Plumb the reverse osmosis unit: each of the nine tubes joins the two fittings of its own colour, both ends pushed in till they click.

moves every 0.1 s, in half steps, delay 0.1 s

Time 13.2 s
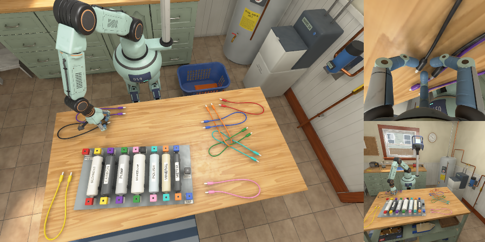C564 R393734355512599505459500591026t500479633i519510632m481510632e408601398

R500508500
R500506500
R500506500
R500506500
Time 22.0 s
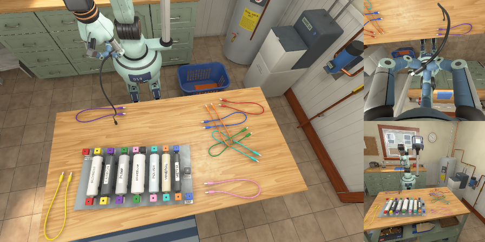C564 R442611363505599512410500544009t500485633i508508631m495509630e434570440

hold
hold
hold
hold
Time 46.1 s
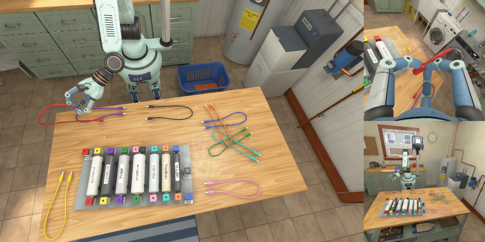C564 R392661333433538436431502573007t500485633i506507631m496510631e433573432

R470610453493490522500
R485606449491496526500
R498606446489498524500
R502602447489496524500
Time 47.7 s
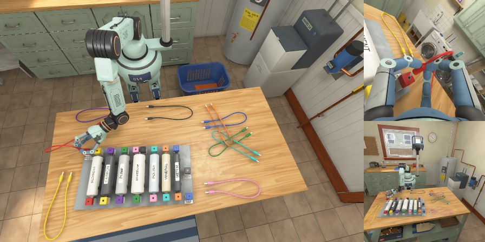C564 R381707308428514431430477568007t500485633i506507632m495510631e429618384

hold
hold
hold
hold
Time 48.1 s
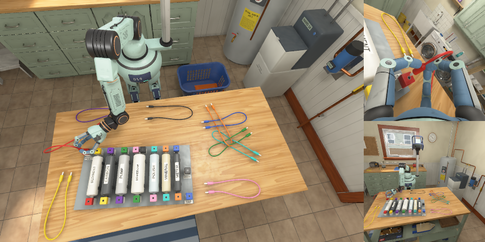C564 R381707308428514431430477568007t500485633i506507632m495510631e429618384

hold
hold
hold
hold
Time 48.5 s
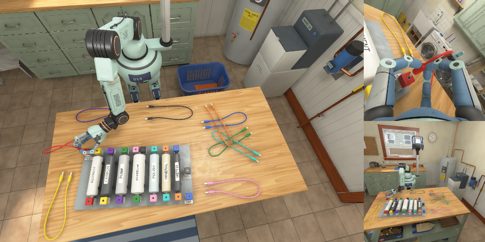C564 R381707308428514431430477568007t500485633i506507632m495510631e429618384

hold
hold
hold
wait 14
R503502502501500508500
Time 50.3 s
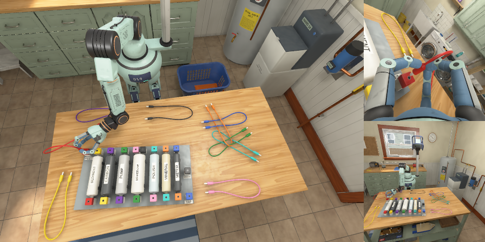C564 R381707308428514431430477568007t500485633i506507632m495510631e429618384

R506506505503498517500
R505508504502498514500
R502508501
R500508500
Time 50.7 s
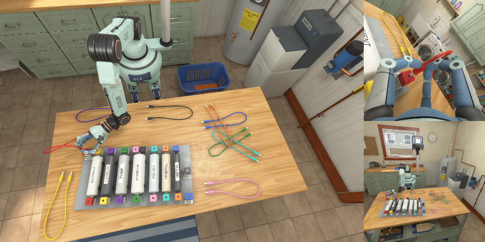C564 R382708309428508431432471567007t500485633i506507632m495510631e430621382

R500508500
R497508500
R494508501
R496508499
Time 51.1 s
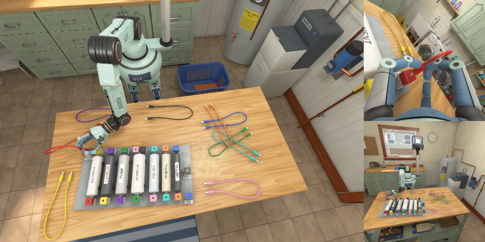C564 R382710309428508431432471567007t500485633i506507632m495510631e429622382

R497508498
R500508500t500513492i490490490m508488491
R502510501
R502514501t500514491i488490488m509487489
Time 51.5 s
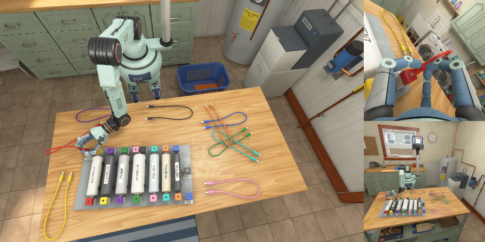C564 R382711309428508431432471567007t500486633i506507632m496510631e429624381

R503514500t500515490i486489487m510486488
Rt500516490i486488486m511486487
hold
R500506500
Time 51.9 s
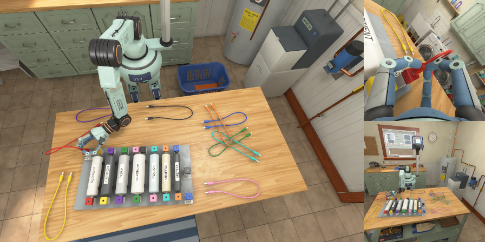C564 R382712309428508431432471567007t500486633i506507632m496510631e429625381

hold
hold
R500506500501500498500
R500504500505500494500t500521484i479484477m517482479
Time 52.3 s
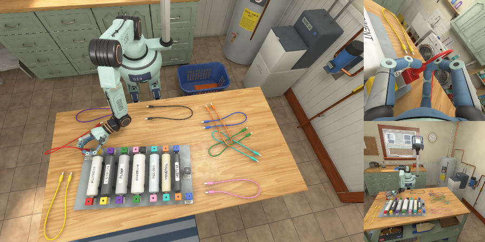C564 R382712309428508431432471567007t500486633i506507632m496510631e429625381

R499504502510500490500t500523481i477483472m520481474
R500504503514500488500t500524481i476483471m520480473
R502506501512500487500m520480473
R503512502510500490500
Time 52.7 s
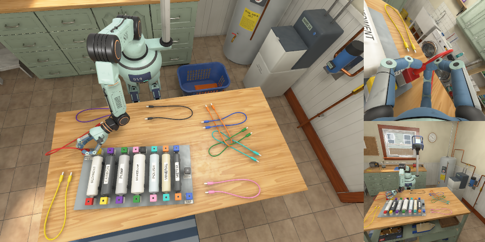C564 R382712309429518432430472566006t500487633i506507632m497510632e429621382

R502518504
R502526504
R502532504t500524480i475482470m520480472
R502536504
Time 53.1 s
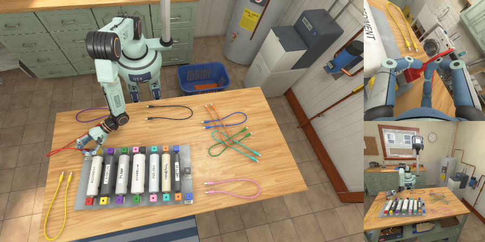C564 R382713308429520432429473565007t500487633i508508633m498511632e429619383

R500538503
R500542503
R500546503
R498546503
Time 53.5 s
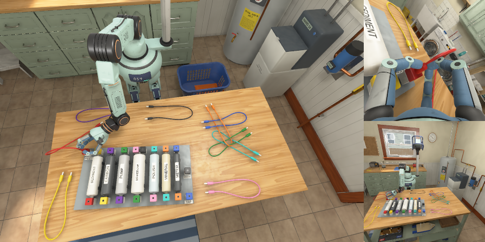C564 R382714309429519432429473566008t500488633i509509633m499512632e429621382

R498544503
R498536503
R498526503
R498518503
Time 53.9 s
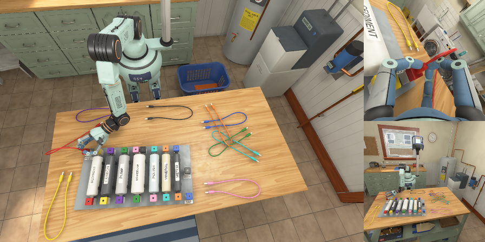C564 R382715309430520432429473565008t500488633i509509633m499512632e429621382

R498510503
R498508503
hold
hold
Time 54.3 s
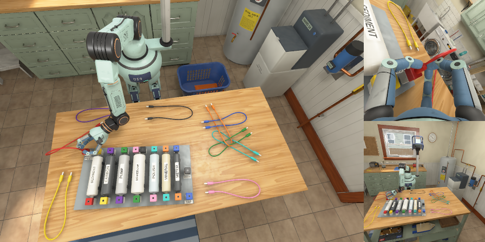C564 R382714309430521432429473565007t500488633i508508633m498511632e429620383

R499508502t500522482i475482473m519482474
R499504502t500512490i486489486m509489486
R498500503t500499497i502498497m495498497
R499496504t500494500i508501500m489501501
R507496508t500495500i510502501m488502502
R515496514i511501502m488499503
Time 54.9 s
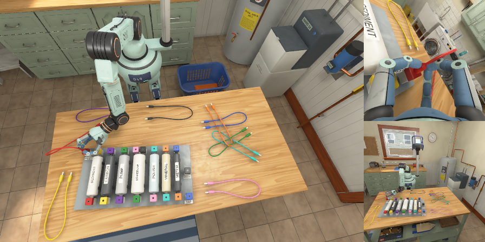C564 R382714309430522432429472565010t500484633i508508631m494510630e429619383

R530492527i509500501m494498501
R545486543i506499501m498498500
R556476556t500501500i499500500
R554472565501500498500i497500500
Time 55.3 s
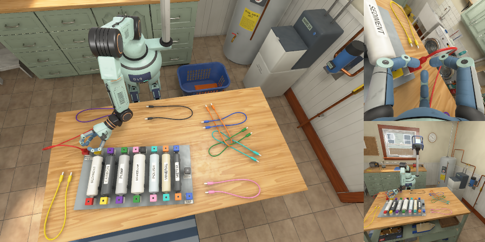C564 R388712315430522432429472564023t500481633i519509633m484510633e433615385

R528484560505498486500
R500498554509496472500
R481508543514496458500
R475512537516498452500
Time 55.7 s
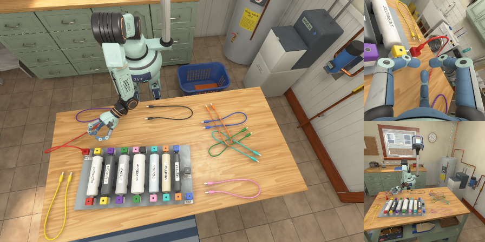C564 R395708327434532432425477562021t500482633i516509633m484509633e436604392

R477512535517498450500
R477512535518500451500
R474512535521502451500
R471512536526504452500
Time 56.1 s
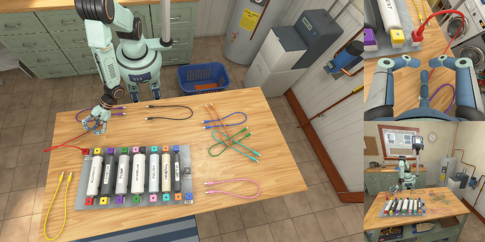C564 R389712336454564438420500560020t500482633i516509633m484509633e423590406

R471514536531504455500
R474514535533504459500
R473514537532506464500
R475512534531504468500
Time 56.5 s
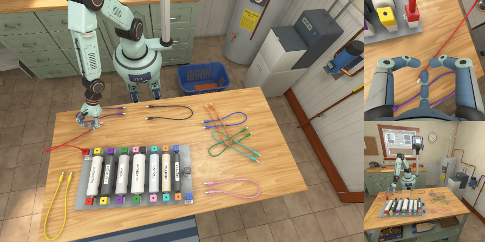C564 R384715343474585454423510563020t500482633i516509633m484509633e417586411

R477514531531502468500
R473516533535502466500
R473518533541502468500
R473516533545500473500
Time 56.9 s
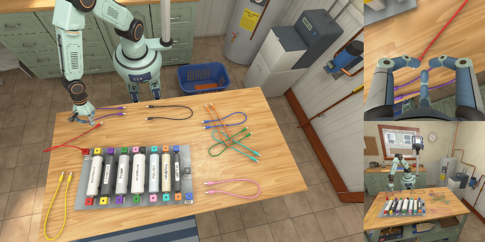C564 R379719351494597476427512568020t500482633i516509633m484509633e409588411

R477514531541500481500
R485510521531500488500
R492506514522500494500
R495502506511498498500
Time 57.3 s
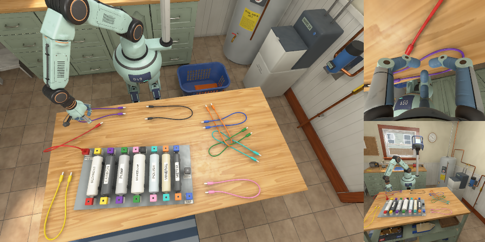C564 R374722357509599505429503570020t500482633i516509633m484509633e401596405

R499502502506500499500
R500502503
hold
hold
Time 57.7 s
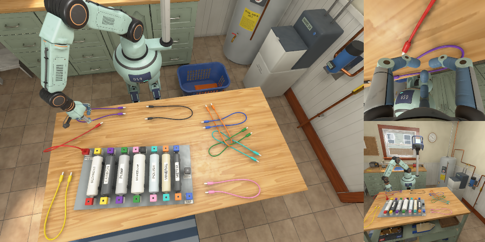C564 R374722359510599511429500570020t500482633i516509633m484509633e400598404

R529512481499504502500t500496500i502502500m498501500
R555526463497508500500
R551540465t500497500i502501500m498501500
R528542479500502500500
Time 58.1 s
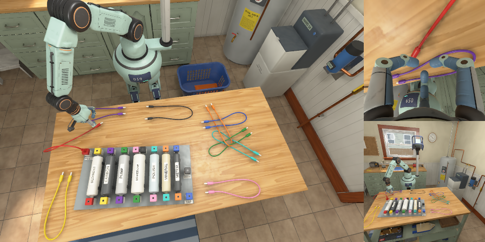C564 R382727353510599510431500573026t500479633i518511633m482510633e403601400

R513530492500502500500
R507514498
R502504501
R500502500
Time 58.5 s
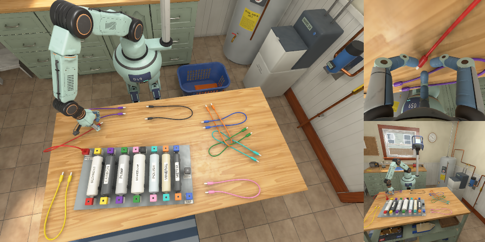C564 R384731352510599509432500573026t500479633i518511633m482511633e404604398

hold
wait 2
R500502500
R498506499500502500500
R498508499
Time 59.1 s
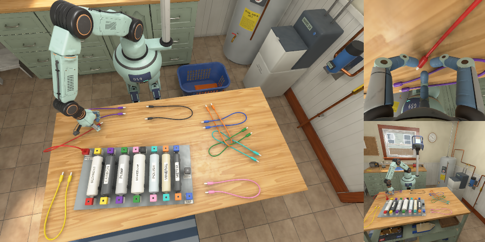C564 R384732352510599509432500573026t500479633i518511633m482511633e404604397

R498510499500502500500
R500510500
R500510500
R500510500
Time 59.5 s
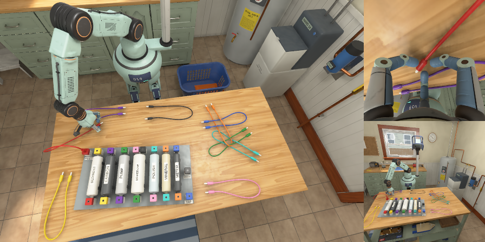C564 R384734352510599509433500574026t500479633i518511633m482511633e403605397

R500508500
R500506500
R500506500
R500506500
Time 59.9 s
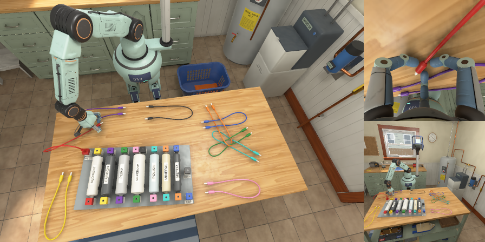C564 R383736352510599509433500574026t500479633i518510632m482511633e403607396

R500500500
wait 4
Ri501501501
Rt500506500i496498501m504497500
hold
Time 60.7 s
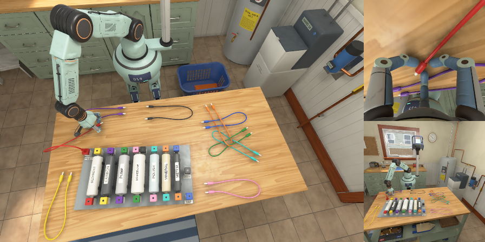C564 R383735352510599509433500574024t500480633i517510632m482510633e403606396

Ri496497500m505497500
Rt500499500i496497500m500500499
Ri495497499
Rm499500499
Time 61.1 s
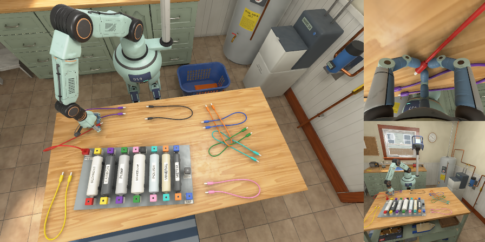C564 R383735352510599509433500574018t500482633i513507633m484509633e403606396

Rt500504498i496498497m505497498
Rt500508495i493496494m511494494
Rm509495495
Rt500508495i492495494m509494494
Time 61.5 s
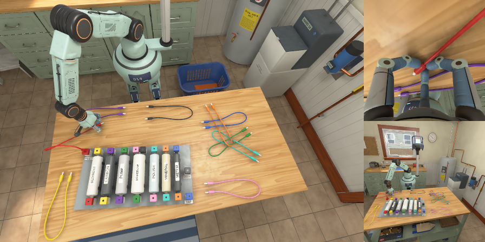C564 R383736352510599509433500574011t500483632i509506631m489508631e403607396

R500502500t500509495i491494494m508493494
Rt500510495i491493493m507492494
Rm506492494
R500502500
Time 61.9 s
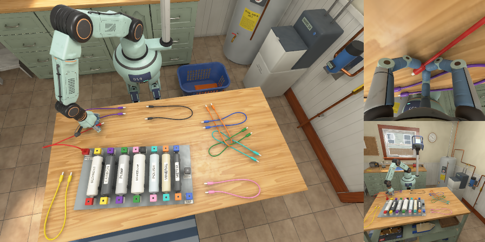C564 R383736352510599509433500574008t500484632i507506630m493509629e403607396

Rt500510495m506492495
hold
hold
R500502500
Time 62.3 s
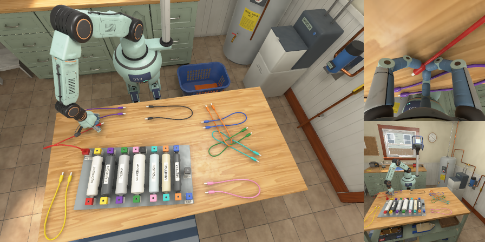C564 R383736352511599509433500574008t500484632i508506630m494509630e402607396

R500500500
R500494500
R500486500
R500480500
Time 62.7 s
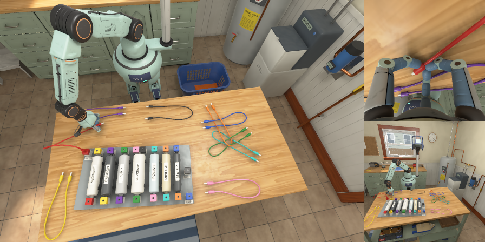C564 R383735352511599509433500574008t500484632i508506630m494509630e403606396

R502474501
R502468501
R500466500
R500480500
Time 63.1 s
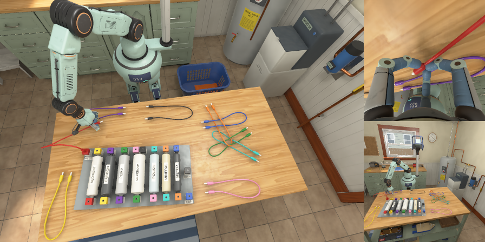C564 R384729352510599509433500574008t500484632i508506630m494509630e404603398

hold
hold
hold
hold
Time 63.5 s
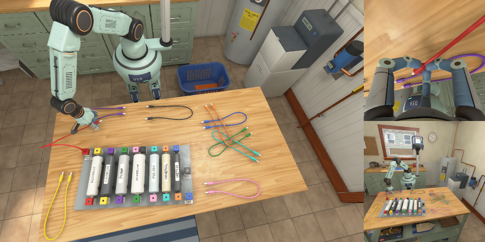C564 R384727352510599509433500574008t500484632i508506630m494509630e404602399

hold
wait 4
R500478500498476506500
R500456500496450509500
R502434501495428514500
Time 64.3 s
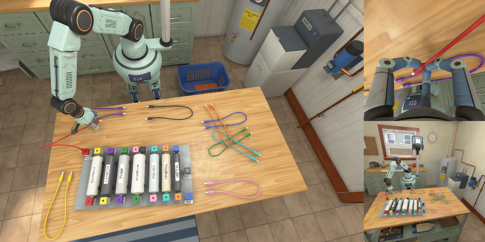C564 R383726352508599509428499570008t500484632i508506630m494509630e405600400

R502420501496414519500
R503412500496406522500
R501412498501406523500
R501412498504408525500
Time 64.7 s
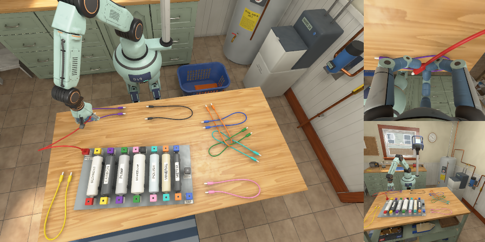C564 R383709352490599505402490516008t500484632i508506630m494509630e414589409

R500412497505406526500
R499412494509408529500t500511494i491493493m506491494
R501412488510408530500
R505418476512410534500i490492492m507490493
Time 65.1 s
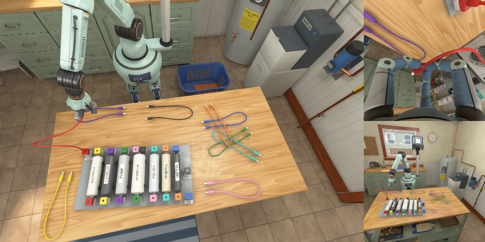C564 R383690351470595494419471449008t500485632i507506631m494509630e422579422

R507424463514412535500i491492492m506491493
R511434448517414537500
R515444436520416540500t500512493i489491491m508490492
R518456429522416541500t500514492i488491489m509489490
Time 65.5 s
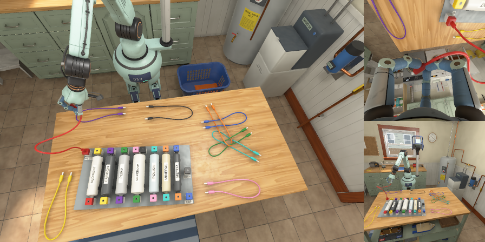C564 R384673343455586478477465409008t500485632i507506631m494509630e427574430

R518464421525416543500t500515491i486490487m511488489
R519470420528420546500
R519474424528428546500
R512484454516456529500i486489487
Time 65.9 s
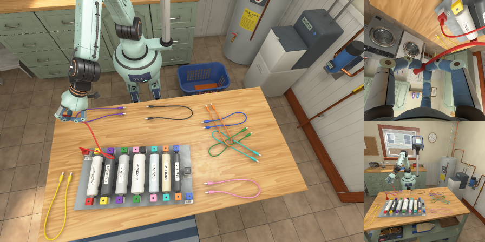C564 R389664324446574460550491414007t500485632i507507631m496510630e430577425

R505496484504484511500
hold
hold
hold
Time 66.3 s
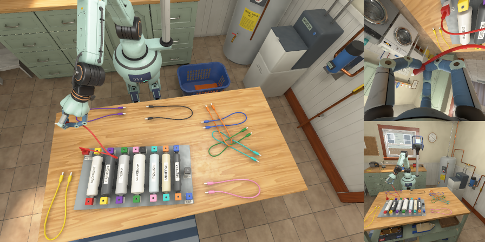C564 R390662320445571456562500421006t500486632i506506631m496510630e430577424

R511490466512470521500
R521480428526440546500
R528482411533432559500
R531484411536438562500
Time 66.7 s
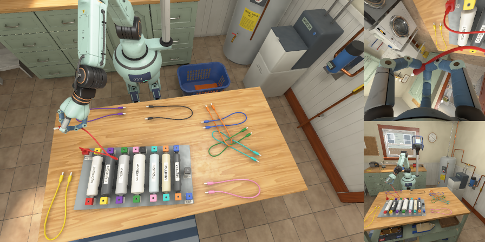C564 R392660312444566450576517437006t500486632i506506631m496510630e431579421

R530486415536448562500
R530490423538460560500
R531494428537466557500
R531496431536468556500
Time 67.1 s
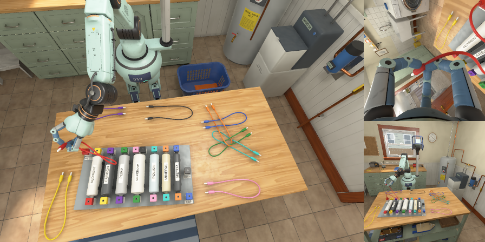C564 R399657294437554444574564479006t500486632i506506631m496510630e435587409

R530498433536468556500
R530500433536468556500
R529502434536468556500
R530502435536466556500
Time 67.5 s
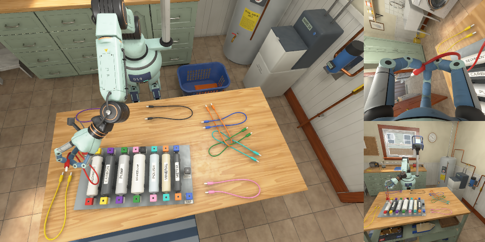C564 R405656279431541441541590514006t500486632i506506631m496510630e439598397

R530504435536466556500
R529508437536468556500
R530522440536468556500
R528536446534468555500
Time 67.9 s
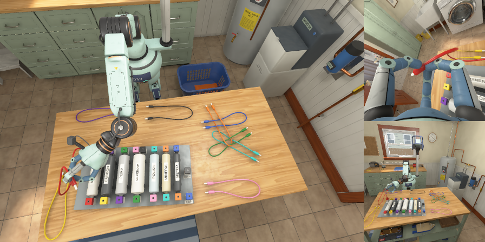C564 R413657264432527432489588546006t500486632i506506631m496510630e443614387

R521552465536466556500
R512564484536466556500
R502570504537468555500
R498566516534470552500
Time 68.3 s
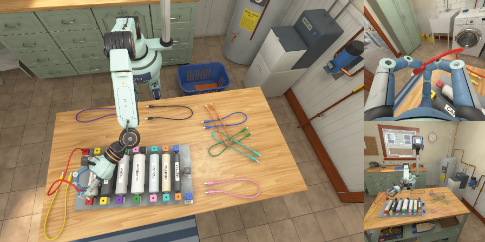C564 R417667257439519423448564557006t500486632i506506631m496510630e444619384

R499540512519480531500
R499514504507492510500
hold
hold
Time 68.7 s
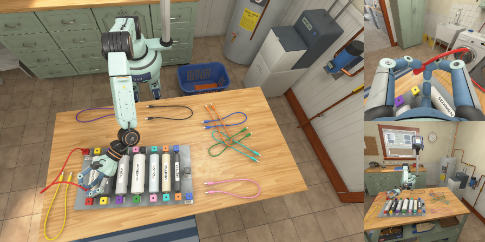C564 R417676259446517418427539556006t500486632i506506631m496510630e442619384

hold
hold
hold
hold
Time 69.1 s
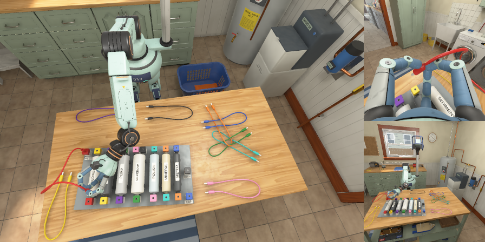C564 R417676259446517418427539556006t500486632i506506631m496510630e442619384

R496526512515488524500
R492554524530474547500
R489568524538468556500
R487568518535470553500
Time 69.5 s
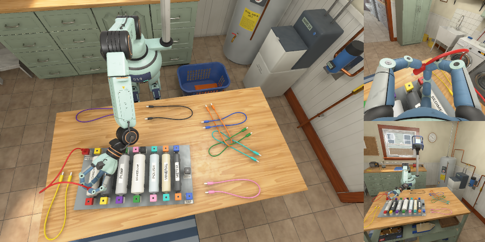C564 R416682262451517415417520552006t500486632i506506631m496510630e440618384

R478566506526478539500
R472562491516486522500
R465554474
R461544461
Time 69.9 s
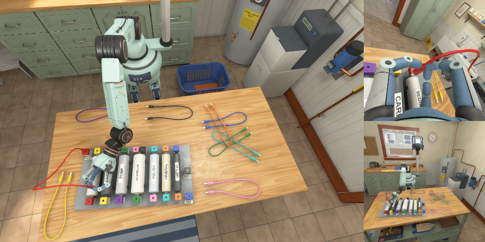C564 R412696263460521411409484538006t500486632i506506631m496510630e435623382

R456538455500500500500
R458534456
R466526465
R478516476
